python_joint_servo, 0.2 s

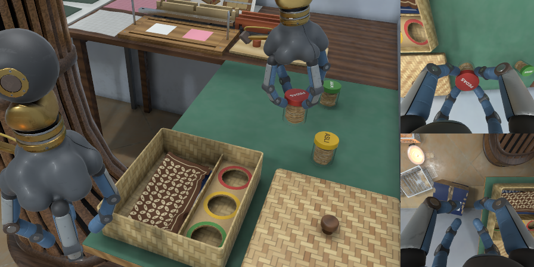R joints 102 73 -108 123 66 -84 -16, 424 -522 167, 0 0 -100, 75 66 0, 50, tips 0 -35 179, 35 0 179, 0 35 179, -35 0 179. L joints 18 79 -102 91 69 -79 29, 703 -26 184, 16 6 -98, -66 75 -6, 53, tips 0 36 178, 36 0 178, 0 -36 178, -37 0 178. Torso joints 452. Base. Camera 739 -828 648, -26 76 -60, 95 32 0
right.servo_j([1.772, 1.279, -1.892, 2.155, 1.150, -1.471, -0.276])
right.gripper.move(0.050)
right.move_thumb(0.000, -0.035, 0.179)
right.move_index(0.035, 0.000, 0.179)
right.move_middle(0.000, 0.035, 0.179)
right.move_ring(-0.035, 0.000, 0.179)
left.servo_j([0.311, 1.387, -1.788, 1.581, 1.198, -1.380, 0.509])
left.gripper.move(0.053)
left.move_thumb(0.000, 0.036, 0.178)
left.move_index(0.036, 0.000, 0.178)
left.move_middle(0.000, -0.036, 0.178)
left.move_ring(-0.037, 0.000, 0.178)
torso.move(0.452)
base.move(0.000, 0.000, 0.000)

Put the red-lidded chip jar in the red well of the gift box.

right.servo_j([1.772, 1.281, -1.889, 2.157, 1.153, -1.473, -0.276])
right.move_thumb(0.000, -0.034, 0.179)
left.servo_j([0.237, 1.382, -1.781, 1.597, 1.197, -1.402, 0.592])
left.gripper.move(0.038)
left.move_thumb(0.000, 0.028, 0.175)
left.move_index(0.024, 0.000, 0.173)
left.move_middle(0.000, -0.024, 0.173)
left.move_ring(-0.024, 0.000, 0.173)
torso.move(0.450)
